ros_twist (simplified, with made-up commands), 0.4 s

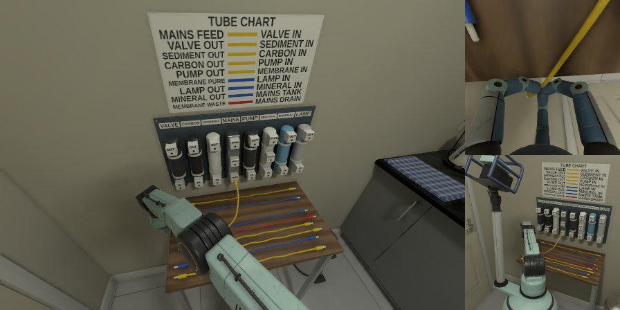R 559 440 789, 13 0 -99, -81 58 -11, 0, tips 0 -11 131, 3 4 132, -7 5 132. Base. Head -8 36. Camera 59 197 1547, 80 -11 -59, -14 -99 0

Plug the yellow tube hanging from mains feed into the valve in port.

twist: {linear: {x: -0.001, y: -0.001, z: 0.007}, angular: {x: 0.00, y: 0.00, z: 0.00}}
gripper: {position: 0.019}
thumb: {thumb_x: 0.000, thumb_y: 0.002, thumb_z: -0.002}
index: {index_x: -0.001, index_y: -0.001, index_z: -0.003}
middle: {middle_x: 0.002, middle_y: -0.001, middle_z: -0.002}
cmd_vel: {linear: {x: 0.000, y: 0.000}, angular: {z: 0.000}}
head: {pan: 0.00, tilt: 0.00}
